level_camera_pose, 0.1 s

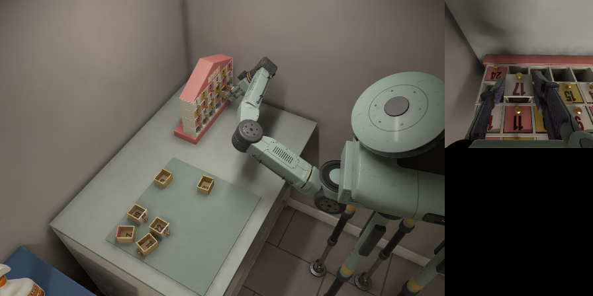R 39 1126 1290, -53 79 30, -48 0 -88, 49. Base. Camera 1255, -1 76 65, 100 1 0
R510781572447579530452500412049 B500500500

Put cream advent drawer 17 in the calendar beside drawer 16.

R505782575447579529452500412040
